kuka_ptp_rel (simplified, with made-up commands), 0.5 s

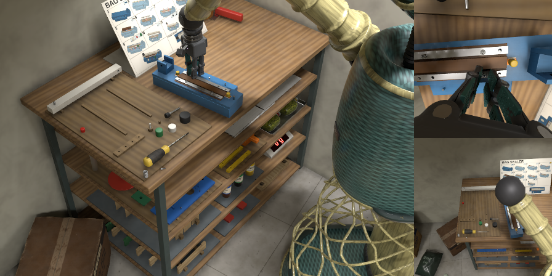R joints 137 -10 -34 116 45 -41 87, 618 -435 81, -4 -3 -100, 57 -82 0, 15. Torso joints 579. Base. Camera 601 1130 1276, -1 -71 -70, -100 1 0

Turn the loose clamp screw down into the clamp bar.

PTP_REL {A1 6.23, A2 10.24, A3 9.08, A4 0.68, A5 -19.75, A6 10.29, A7 -40.46}
